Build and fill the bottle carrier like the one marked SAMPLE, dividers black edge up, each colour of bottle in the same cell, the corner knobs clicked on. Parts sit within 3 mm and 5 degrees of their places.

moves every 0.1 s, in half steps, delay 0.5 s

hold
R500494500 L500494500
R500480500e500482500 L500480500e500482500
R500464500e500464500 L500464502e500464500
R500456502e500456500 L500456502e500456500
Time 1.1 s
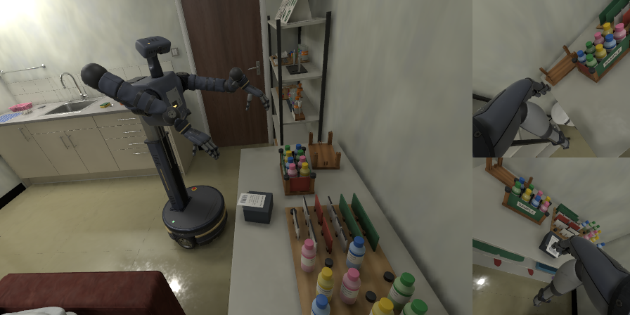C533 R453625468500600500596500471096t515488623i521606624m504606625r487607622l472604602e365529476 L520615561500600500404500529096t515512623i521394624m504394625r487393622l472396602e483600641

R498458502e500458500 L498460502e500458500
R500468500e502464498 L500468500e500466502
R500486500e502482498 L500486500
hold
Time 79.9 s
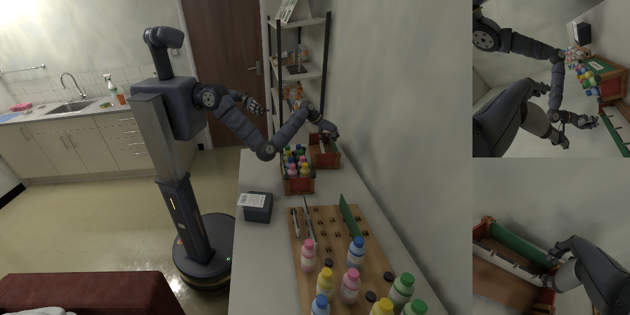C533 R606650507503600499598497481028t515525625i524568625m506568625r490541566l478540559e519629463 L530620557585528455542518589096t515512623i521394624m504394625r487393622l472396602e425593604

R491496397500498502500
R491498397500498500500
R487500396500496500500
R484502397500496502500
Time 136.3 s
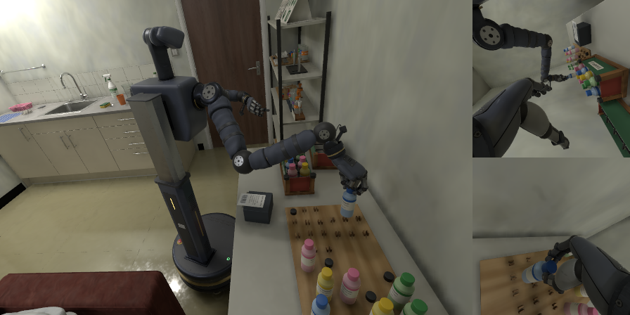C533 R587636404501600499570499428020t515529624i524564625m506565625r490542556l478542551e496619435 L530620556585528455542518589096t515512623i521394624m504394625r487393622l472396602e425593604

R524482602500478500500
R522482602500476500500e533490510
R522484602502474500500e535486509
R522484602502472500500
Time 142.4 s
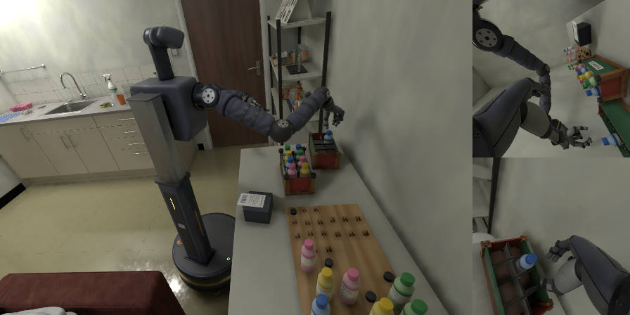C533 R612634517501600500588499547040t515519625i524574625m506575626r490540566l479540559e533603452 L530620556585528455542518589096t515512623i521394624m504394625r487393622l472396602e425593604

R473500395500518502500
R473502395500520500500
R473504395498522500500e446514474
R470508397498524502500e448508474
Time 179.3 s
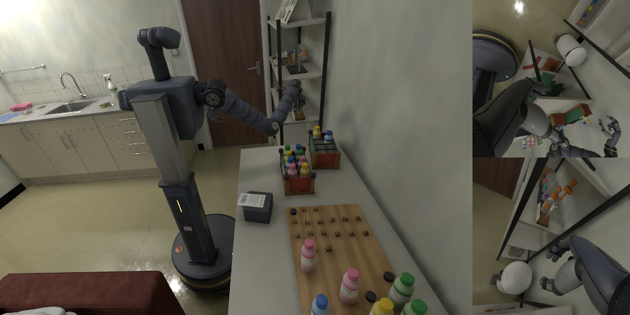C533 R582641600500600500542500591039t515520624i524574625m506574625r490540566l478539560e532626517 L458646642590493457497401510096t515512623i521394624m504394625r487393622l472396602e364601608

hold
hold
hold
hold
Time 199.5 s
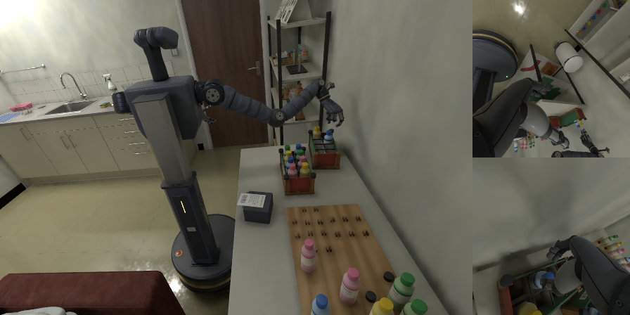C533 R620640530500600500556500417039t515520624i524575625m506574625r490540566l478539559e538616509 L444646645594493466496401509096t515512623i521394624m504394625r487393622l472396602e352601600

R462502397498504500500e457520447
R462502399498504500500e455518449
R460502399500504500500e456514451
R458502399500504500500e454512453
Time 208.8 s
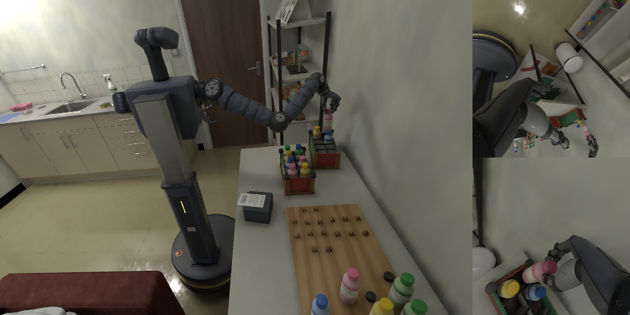C533 R618628546500600500595500531020t515529624i524564625m506564625r490542556l478542551e538607488 L444646645594493466496401509096t515512623i521394624m504394625r487393622l472396602e351602600

hold
hold
hold
R500504502
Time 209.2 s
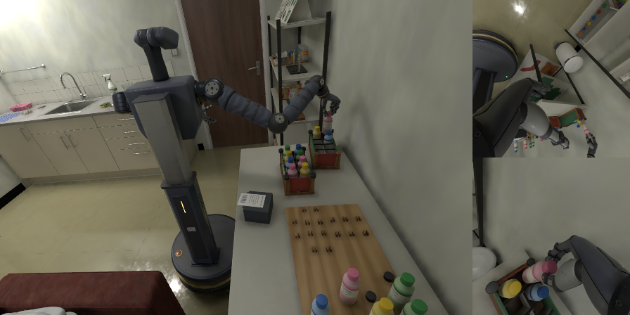C533 R618630546500600500595500531020t515529624i524564625m506564625r490542556l478542551e537608488 L444646645594493466496401509096t515512623i521394624m504394625r487393622l472396602e351602600

R499510504
R498522502
R498536500
R498554500
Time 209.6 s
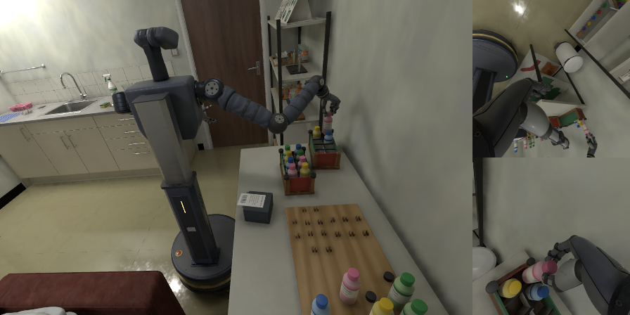C533 R618630546500600500595500531020t515529624i524564625m506564625r490542556l478542551e537608488 L444646645594493466496401509096t515512623i521394624m504394625r487393622l472396602e351602600

R500564500
R500564500
R500556500e491512496
R498538500
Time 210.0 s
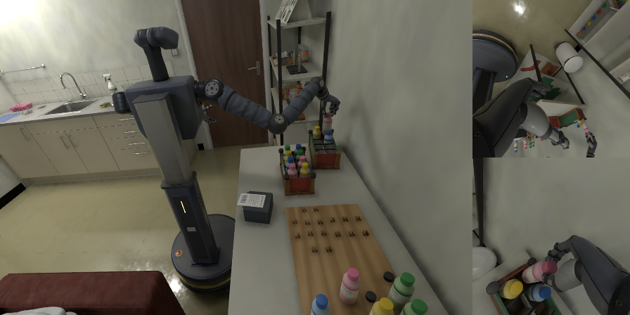C533 R617634546500600500595500531020t515529624i524564625m506564625r490542556l478542551e536610488 L444646645594493466496401509096t515512623i521394624m504394625r487393622l472396602e351602600

R498522500
hold
R498500500
hold
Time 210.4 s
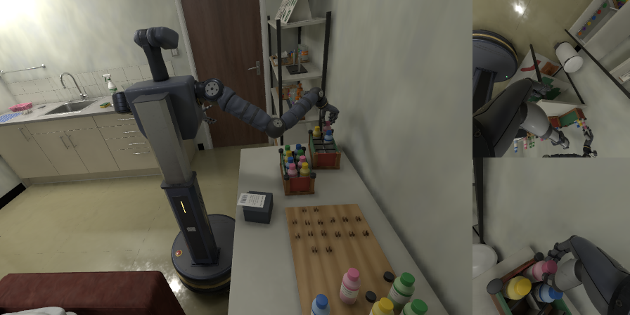C533 R618648547500600500595500531020t515529624i524564625m506564625r490542556l478542551e534614488 L444646645594493466496401509096t515512623i521394624m504394625r487393622l472396602e351602600

hold
R500502500t501514496i499493498m500494497
Rt500505499i500498499m500498499
Rt500499500i500501500m500501500
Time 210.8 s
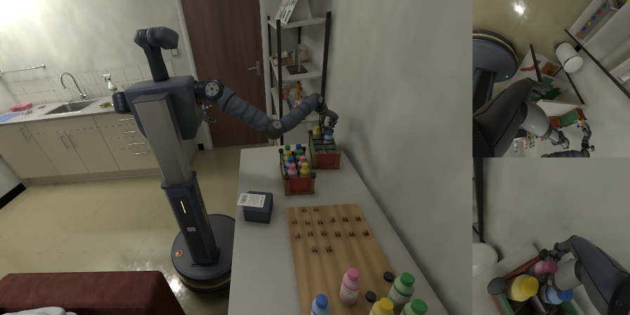C533 R617652547500600500595500531020t515529624i524564625m506564625r490542556l478542551e533614487 L444646645594493466496401509096t515512623i521394624m504394625r487393622l472396602e351602600

Rt500498500i500502500m500502500
Rt500497500i500503500m500503500
Rt500496500i500504500m500504500
Rt500492500i500507500m500507500r500500503l500498504
Rt500494500i500506500r500499504l500499503
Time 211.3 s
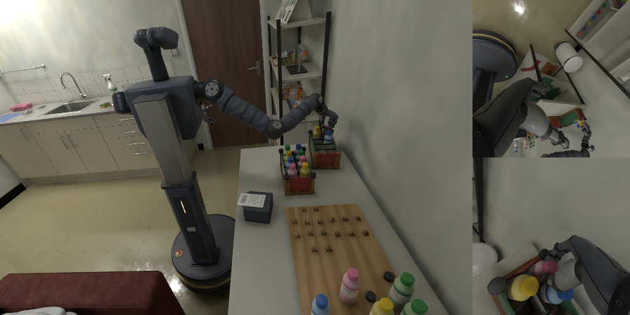C533 R617652547500600500595500531021t515528624i524564625m507565625r490542556l478542551e533614488 L444646645594493466496401509096t515512623i521394624m504394625r487393622l472396602e351602600

Ri500505500r500498507l501498506
Rr500499504l500500503
R500494500r499500504l500500503
R500474500r500500502l500500502
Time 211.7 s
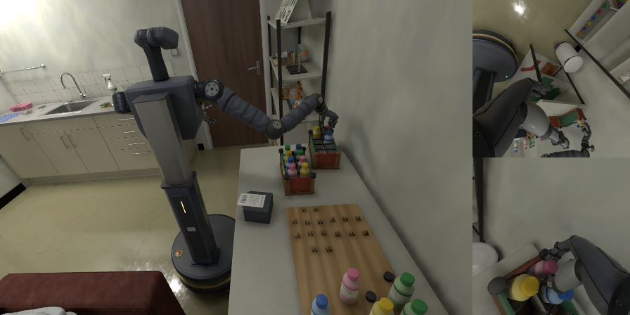C533 R617653547500600500595500531031t515523624i524569625m506570625r490542557l478542551e533615488 L444646645594493466496401509096t515512623i521394624m504394625r487393622l472396602e351602600

R499452494r500500502
R501440472500498500500r500500502
R504444446r500500502l501500501
R504468423500496500500r500499501
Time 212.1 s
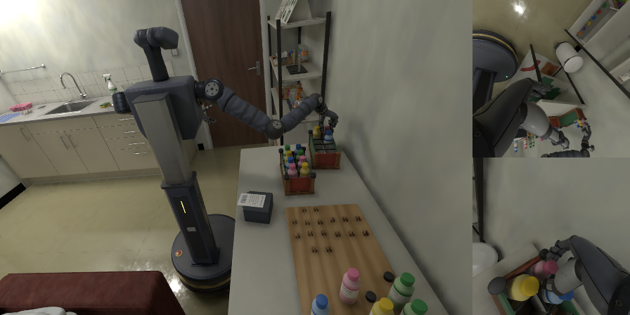C533 R617653547500600500595500531039t515520624i524574625m507574625r490541563l478540556e533615488 L444646645594493466496401509096t515512623i521394624m504394625r487393622l472396602e351602600

R503494409500496500500r500499501
R497510404500496500500l500499501
R492516409
R491518427500498500500e470504464
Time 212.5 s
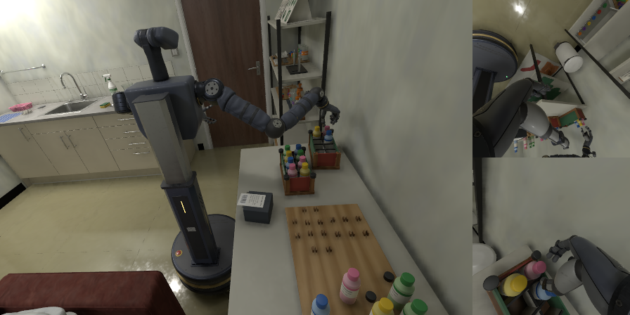C533 R618641541500600500595500532039t515519624i524574625m507574625r490541565l478540558e533612485 L444646645594493466496401509096t515512623i521394624m504394625r487393622l472396602e351602600

R491518450
R495512475
hold
hold
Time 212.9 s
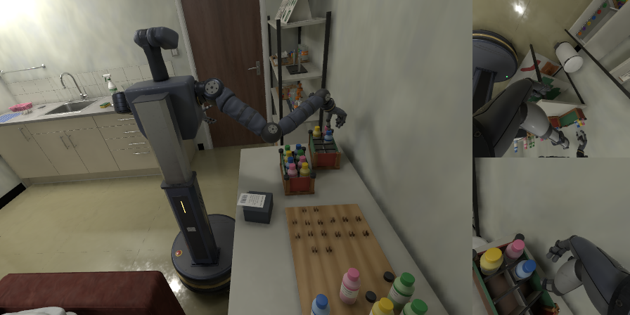C533 R618642521500600500594500535039t515519624i524574625m507574625r490540566l479539559e527614476 L444646645594493466496401509096t515512623i521394624m504394625r487393622l472396602e351602600

hold
R500498500
hold
R500498500
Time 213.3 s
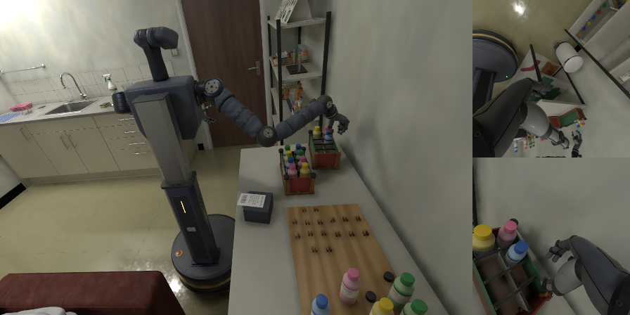C533 R617644514500600501594500535039t515519624i524574625m507574625r490540566l479539560e524615472 L444646645594493466496401509096t515512623i521394624m504394625r487393622l472396602e352601600

hold
hold
B496500499
B484500497
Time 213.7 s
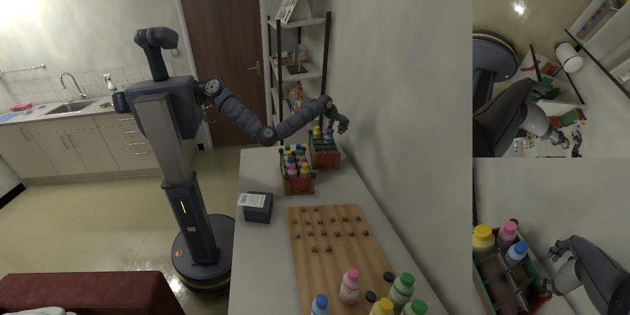C533 R617644514500600500594500535039t515519624i524574625m507574625r490540566l479539560e524614472 L444646645594493466496401509096t515512623i521394624m504394625r487393622l472396602e352601600

R501498496500498500500 B468500493
R500498490 B456500490
B450501489
B452501489
B461500492
B475500497
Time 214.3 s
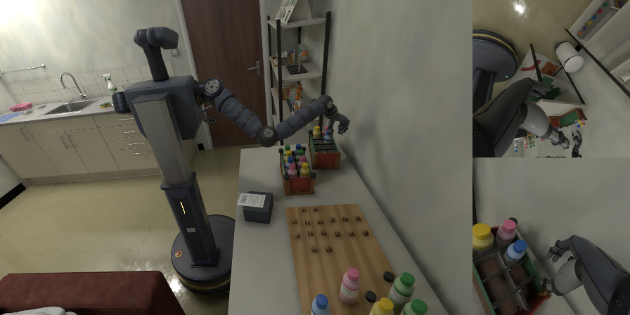C533 R617644510500600500594500535039t515519624i524574625m507574625r490540566l479539560e523614465 L444647641594493466496401510096t515512623i521394624m504394625r487393622l472396602e352601593

B490500497
B500500491
B502500481
R500502498 L504500501 B501500469
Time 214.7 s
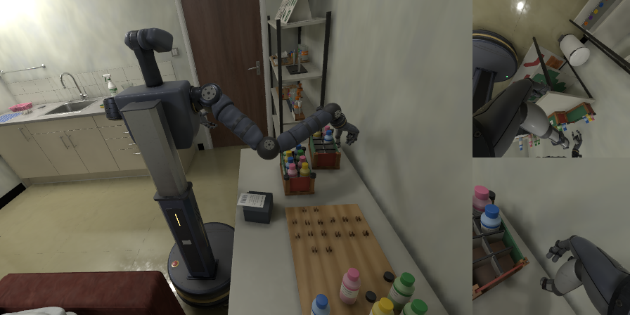C533 R615644479500600501595500532039t515519624i524574625m507574625r490540566l479539560e520614441 L448645617593493463496400509096t515512623i521394624m504394625r487393622l472396602e353601575

B500500458
B499500448
R499500496500502500500 L500500498 B499500440
B500500434
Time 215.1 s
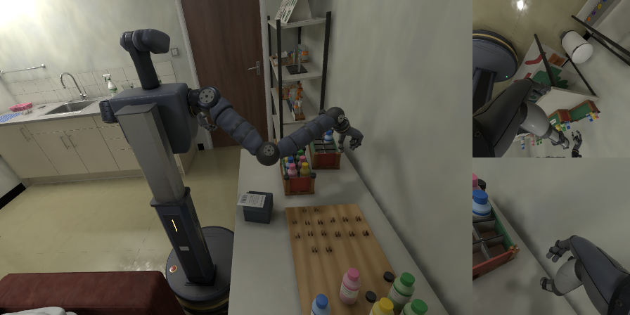C533 R615644474500600500595500531039t515519624i524574625m507574625r490540566l479539560e520614437 L448646613592493462496401509096t515512623i521394624m504394625r487393622l472396602e354601573

R500500500 B501500429
R500500498 L500500498 B500500425
B500500423
L500498498 B500500424
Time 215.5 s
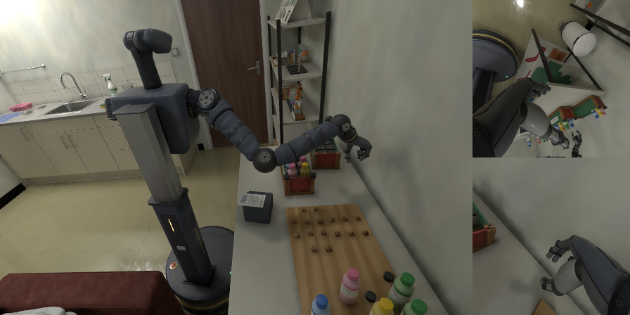C533 R613644448500600500598500519039t515519624i524574625m507574625r490540566l479539560e515614424 L466646607587493451498401510096t515512623i521394624m504394625r487393622l472396602e367601579

B500500427
B500500431
B500500437
B500500445
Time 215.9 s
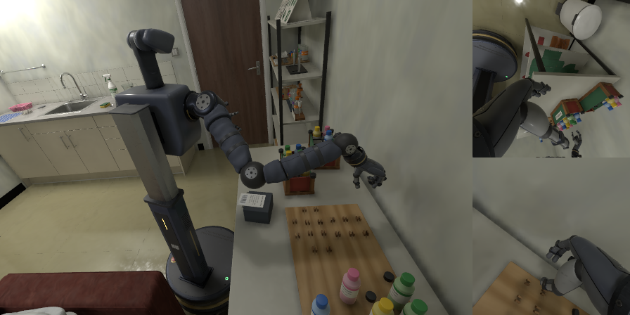C533 R603644405500600500600500497039t515519624i524574625m507574625r490540566l479539560e502614403 L494646593574493433500401510096t515512623i521394624m504394625r487393622l472396602e391602586

R500500502 L498500502 B500500454
B500500464
R501498504 B500500475
L497500504 B500500487
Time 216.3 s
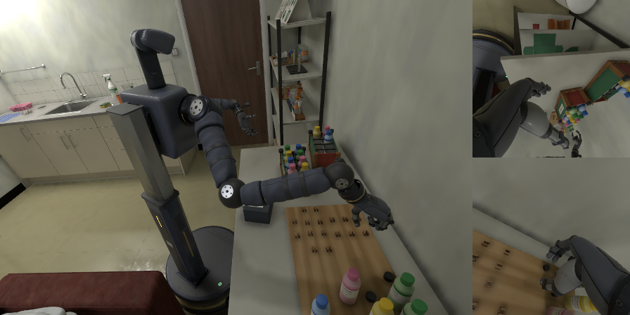C533 R580644359500600500596500472039t515519624i524574625m507574625r490540566l479539560e479614381 L521646568555493417502401510096t515512623i521394624m504394625r487393622l472396602e422602587

R503498505
hold
hold
hold
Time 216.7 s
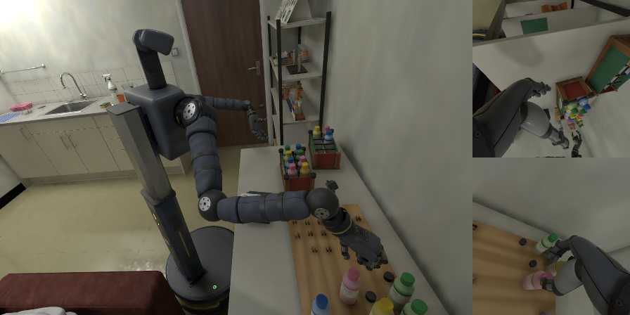C533 R565644339500600500592500461039t515519624i524574625m507574625r490540566l479539560e470614374 L531646553545493411503401509096t515512623i521394624m504394625r487393622l472396602e433602585

hold
R500522500t500505500i500496500m500496500
R500544502
R498550502i500496500
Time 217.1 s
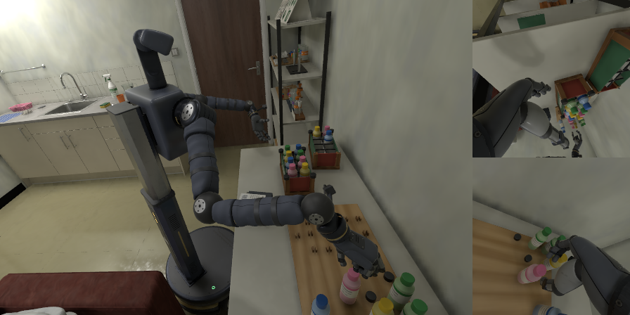C533 R562644336500600500591500459039t515519624i524574625m507574625r490540566l479539560e468614373 L533646551543493410504401509096t515512623i521394624m504394625r487393622l472396602e436602585

R498542500t500504500i500496500m500496500
R500524500t500504500i500496500m500496500
Rt500504500i500496500
Rt500504500i500496500m500496500
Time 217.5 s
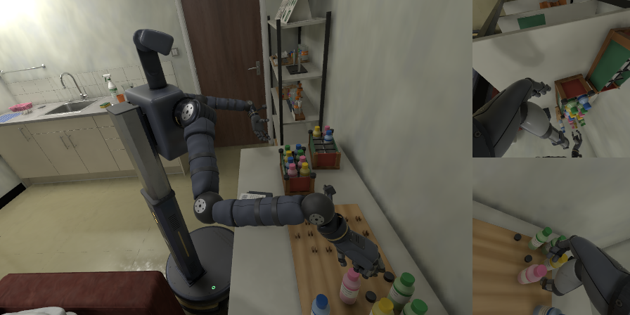C533 R563647337500600500591500459036t515521624i524572625m506572625r490540566l479539560e467616374 L533646551543493410504401509096t515512623i521394624m504394625r487393622l472396602e436602585

Rt500504500i500496500m500499500
Rt500499500i499496500m500501500
Rt500504499i499499500m500499500
Rt501511497i499496499m500495498r500500498l500501498
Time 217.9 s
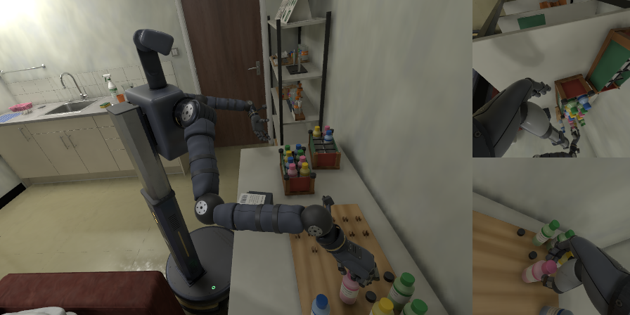C533 R562655337500600500591500459027t515526624i524568625m506568625r490540566l479539560e467618375 L533646551543493410504401509096t515512623i521394624m504394625r487393622l472396602e436602585

Rt501515496i499495498m499493498r500500497l501500497
Rt501511497i499495498m500495498
R500500500t501512497m500494498r500500497l501501497
Ri499494499r500500497l501501498
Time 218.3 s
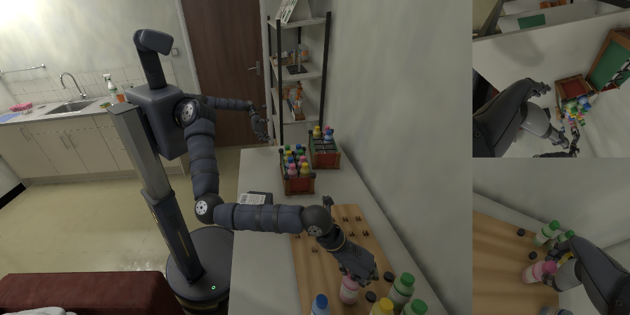C533 R562654337500600500591500459023t515527625i524565626m507567625r490540566l479539560e467618375 L533646551543493410504401509096t515512623i521394624m504394625r487393622l472396602e436602585

Rl500500498
R502496502t501513496i499494498r500500497l500500498
R507480518500498500500l500500498
R515464537t501514496i499494498r500501497l500501498
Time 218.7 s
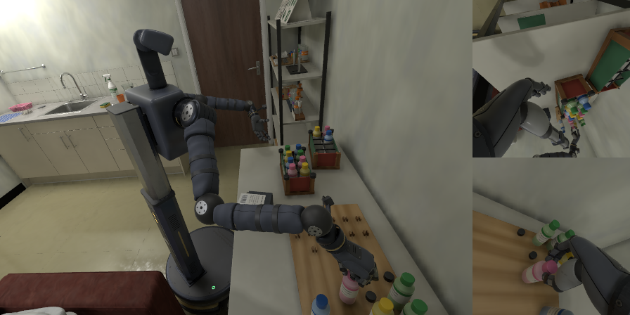C533 R562655337500600500591500459021t515529624i524565625m506566625r490540564l479539557e467618375 L533646551543493410504401509096t515512623i521394624m504394625r487393622l472396602e436602585

R524458566500498500500t501515496i499493498m499493498l500501498
R531462587500496500500t501516495i499492498m499492497r500501498
R535468596500496500500t501517495l500501498
R535476598500496500500t501516495r500501499
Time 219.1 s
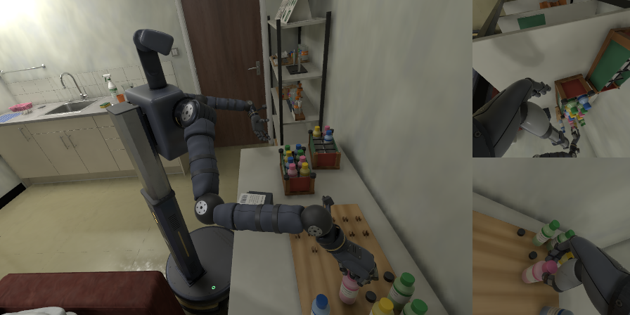C533 R563654337500600500591500459021t515529624i523565625m507566625r490540560l479540554e467618375 L533646551543493410504401509096t515512623i521394624m504394625r487393622l472396602e436602585

R533480598500494500500
R533482598502492500500e530496504
R530484599502492500500r499501499e534494504
R530484601500492500500e540494505
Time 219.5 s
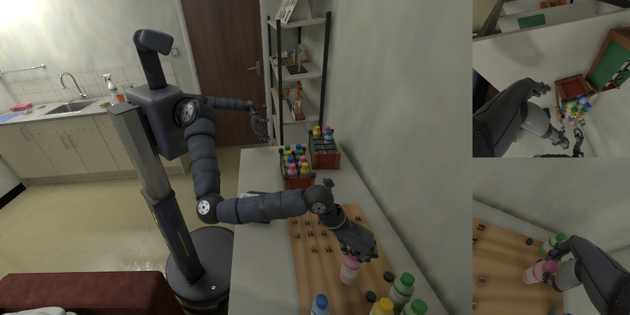C533 R568646353500600500592500461020t515530624i524565625m506566625r490541558l478541552e471618376 L533646551543493410504401509096t515512623i521394624m504394625r487393622l472396602e436602585

R530484601500492500500e543494508
R528482601502492500500e547490509
R528482601502490498500e549486509
R526484600500490500500
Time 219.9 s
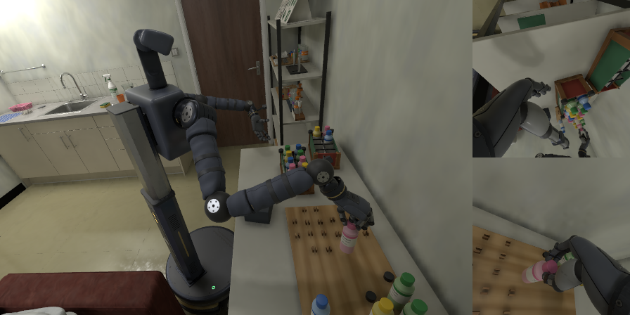C533 R576642374500600500594500465020t515530624i524565625m506566625r490541557l478542551e477618377 L533646551543493410504401509096t515512623i521394624m504394625r487393622l472396602e436601585

R524484600500488500500
R524484602500488500500
R524484602502488500500
R522482602502488498500
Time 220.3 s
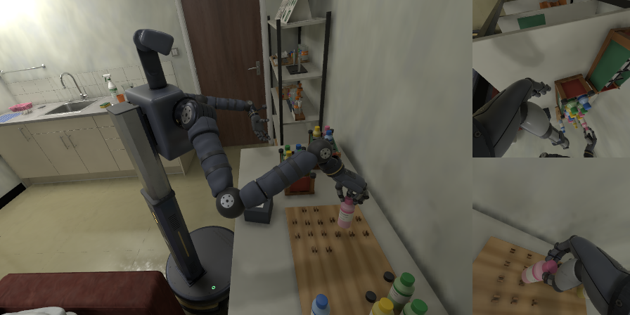C533 R581639394500600500595500470020t515530624i524565625m506566625r490542556l478542551e485616379 L533646551543493410504401509096t515512623i521394624m504394625r487393622l472396602e436601585

R519484603502486498500e561456520
R519484603500486500500t500516495r500501499e563452522
R520484601502486500500
R520482601502484500500
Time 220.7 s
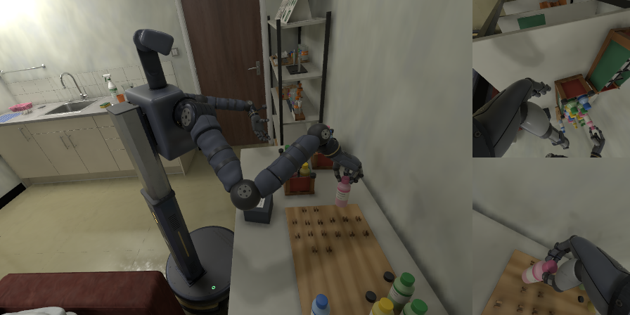C533 R588636419500600499598500479020t515530624i524565625m506566625r490542556l478542551e501610383 L533646551543493410504401509096t515512623i521394624m504394625r487393622l472396602e436601585

R518482603502484500500
R515484605502482498500
R515484606502482498500
R515482606500482500500
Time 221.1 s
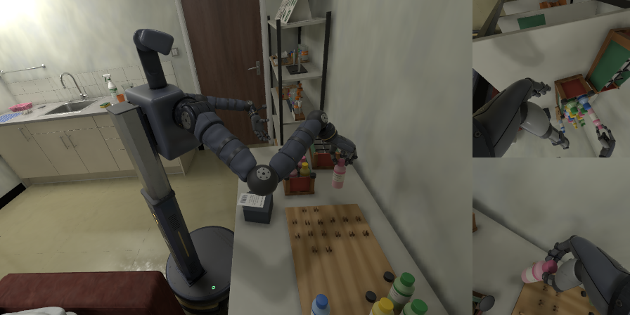C533 R592633442500600499599500489020t515530624i524565625m506566625r490542556l478542551e515601388 L533646551543493410504401509096t515512623i521394624m504394625r487393622l472396602e436602585

R513482606500480500500
R511484606500480498500
R509484603502480498500
R509482603502480498500
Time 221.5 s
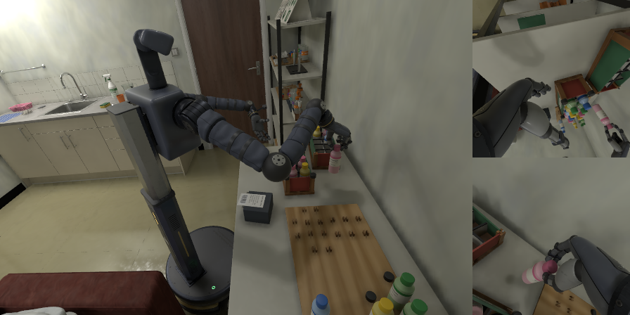C533 R595630461500600500600500500020t515530624i524565625m506566625r490543556l478542551e523603400 L533646551543493410504401509096t515512623i521394624m504394625r487393622l472396602e436602585

R507482603500480498500
R507484605500478500500
R505486605500478500500
R505490605502478498500
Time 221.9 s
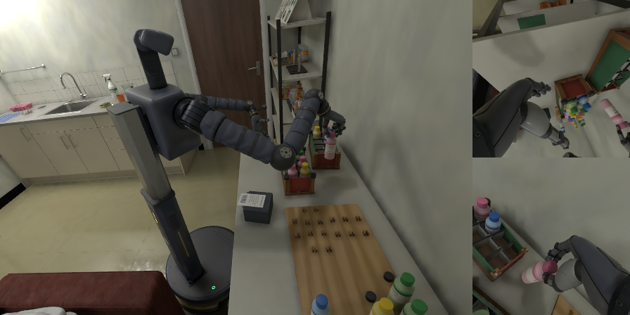C533 R598627485500600499599501515020t515530624i524565625m506566625r490543556l478542551e531607420 L533646551543493410504401509096t515512623i521394624m504394625r487393622l472396602e436601585

R504504600502478498500
R501516594500478498500
R500526563500486500500
R501528529502494500500
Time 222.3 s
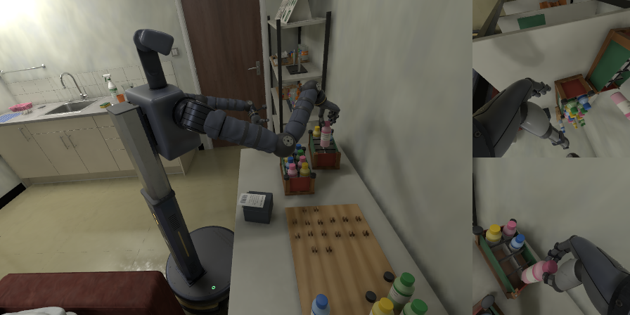C533 R601623511499600499595501532020t514530624i524565625m506566625r490543556l478542551e535605444 L533646551543493410504401509096t515512623i521394624m504394625r487393622l472396602e436601585

R501524508
R500516502500498498500
R500510502
hold
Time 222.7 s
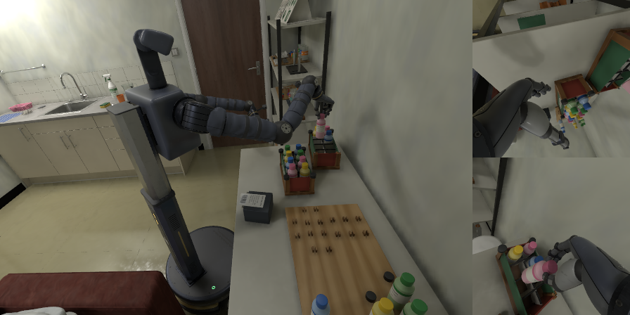C533 R601624530500600499589500546020t515530624i524565625m506566625r490543556l478542551e535602457 L533646551543493410504401509096t515512623i521394624m504394625r487393622l472396602e436602585

R500500502
hold
hold
hold
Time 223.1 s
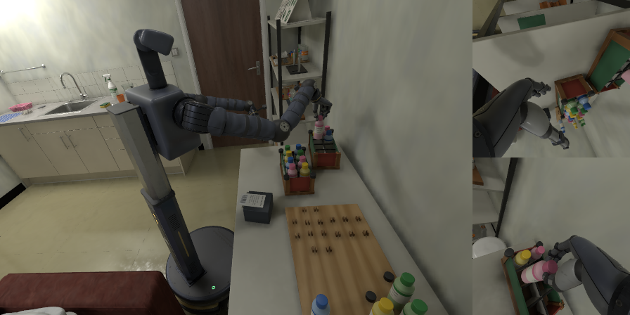C533 R601630535500600500587500549020t514530624i524565625m506566625r490543556l478542551e534603460 L533646551543493410504401509096t515512623i521394624m504394625r487393622l472396602e436602585

R496502499
R494510499
R496522499
R498536500
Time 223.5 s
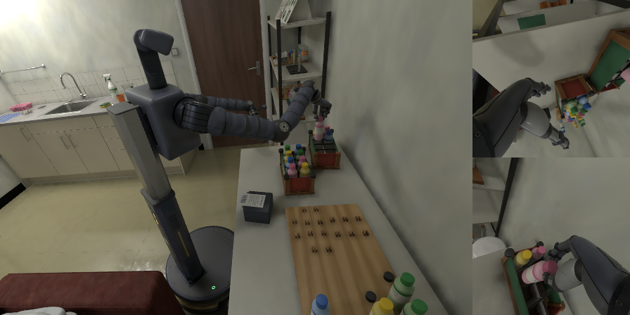C533 R602630535500600500587500549020t514530624i524565625m506566625r490543556l478542551e534603461 L533646551543493410504401509096t515512623i521394624m504394625r487393622l472396602e436602585

R498554500
R500564500
R500564500
R498556500
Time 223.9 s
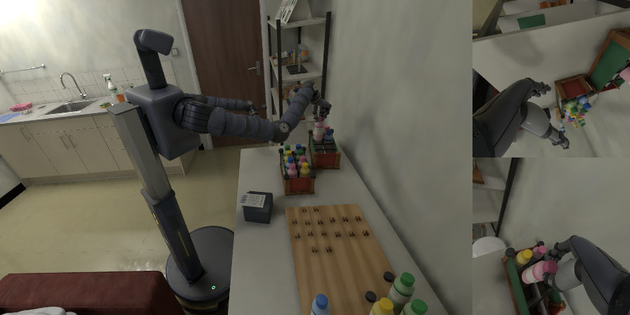C533 R601632535500600500587500549020t514530624i524565625m506566625r490543556l478542551e534604460 L533646551543493410504401509096t515512623i521394624m504394625r487393622l472396602e436602585

R498540500
R500522500
R498508500
R498502500
